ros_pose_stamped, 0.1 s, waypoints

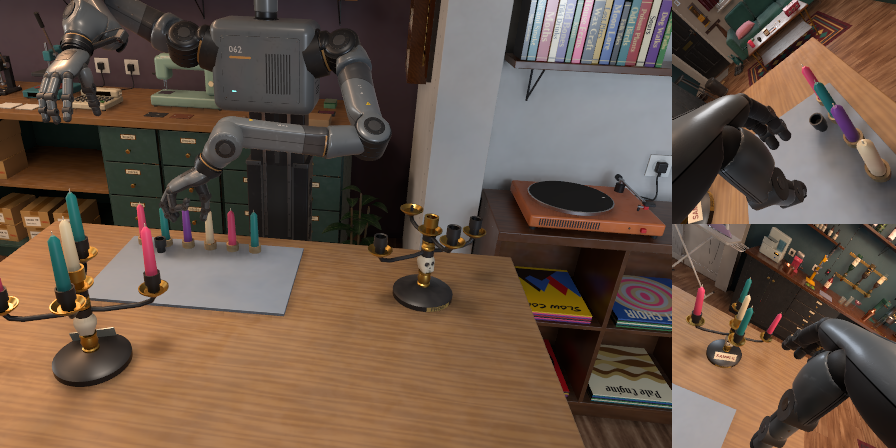R 523 -299 1254, 15 13 -98, 99 -8 14, 96, tips 17 -13 122, 29 106 123, 6 107 125, -18 107 121. L 459 -107 1001, -1 -1 -100, -7 100 -1, 51, tips 17 -13 123, 27 -81 125, 6 -81 125, -13 -40 66. Camera 1568 350 1557, -89 -8 -44, -11 99 3
right_pose: {position: {x: 0.5226, y: -0.2993, z: 1.2539}, orientation: {x: 0.727, y: 0.679, z: 0.099, w: 0.004}}
right_gripper: {position: 0.0960}
right_thumb: {thumb_x: 0.0169, thumb_y: -0.0127, thumb_z: 0.1219}
right_index: {index_x: 0.0291, index_y: 0.1060, index_z: 0.1235}
right_middle: {middle_x: 0.0056, middle_y: 0.1070, middle_z: 0.1246}
right_ring: {ring_x: -0.0180, ring_y: 0.1068, ring_z: 0.1211}
left_pose: {position: {x: 0.4586, y: -0.1072, z: 1.0010}, orientation: {x: 0.037, y: -0.999, z: 0.004, w: 0.003}}
left_gripper: {position: 0.0512}
left_thumb: {thumb_x: 0.0169, thumb_y: -0.0128, thumb_z: 0.1233}
left_index: {index_x: 0.0266, index_y: -0.0805, index_z: 0.1245}
left_middle: {middle_x: 0.0056, middle_y: -0.0805, middle_z: 0.1247}
left_ring: {ring_x: -0.0131, ring_y: -0.0401, ring_z: 0.0662}

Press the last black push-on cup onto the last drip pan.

right_pose: {position: {x: 0.5220, y: -0.2980, z: 1.2540}, orientation: {x: 0.727, y: 0.680, z: 0.100, w: 0.004}}
left_pose: {position: {x: 0.4505, y: -0.1602, z: 0.9826}, orientation: {x: -0.004, y: -1.000, z: 0.006, w: 0.003}}
left_gripper: {position: 0.0517}
left_thumb: {thumb_x: 0.0171, thumb_y: -0.0128, thumb_z: 0.1232}
left_index: {index_x: 0.0267, index_y: -0.0813, index_z: 0.1246}
left_middle: {middle_x: 0.0056, middle_y: -0.0812, middle_z: 0.1242}
left_ring: {ring_x: -0.0133, ring_y: -0.0404, ring_z: 0.0657}
